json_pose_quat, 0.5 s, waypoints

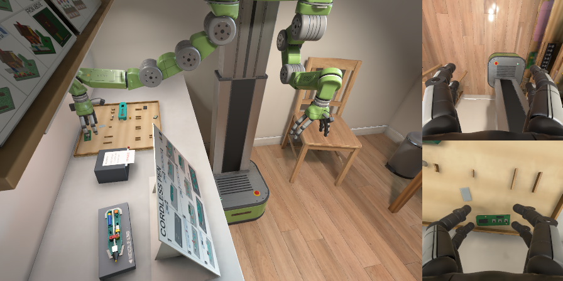R 58 -784 48, 0 3 -100, 99 15 1, 74, tips 19 -45 147, 18 44 147, -18 45 147, -18 -45 147. L 347 171 118, 0 0 -100, 0 -100 0, 126, tips 18 74 147, 18 -74 147, -18 -74 147, -18 74 147. Base. Camera 1058 -470 734, -75 20 -63, 22 97 5
{"right": {"position": [0.058, -0.784, 0.048], "rotation": [0.008, -0.651, -0.759, -0.011], "gripper": 0.074, "thumb": [0.019, -0.045, 0.147], "index": [0.018, 0.044, 0.147], "middle": [-0.018, 0.045, 0.147], "ring": [-0.018, -0.045, 0.147]}, "left": {"position": [0.347, 0.171, 0.118], "rotation": [0.001, -1.000, 0.000, 0.000], "gripper": 0.126, "thumb": [0.018, 0.074, 0.147], "index": [0.018, -0.074, 0.147], "middle": [-0.018, -0.074, 0.147], "ring": [-0.018, 0.074, 0.147]}, "base": [0.000, 0.000, 0.000]}

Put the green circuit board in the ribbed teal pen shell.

{"right": {"position": [0.058, -0.785, 0.022], "rotation": [0.011, -0.651, -0.759, -0.007], "thumb": [0.019, -0.045, 0.146], "index": [0.018, 0.045, 0.147]}}
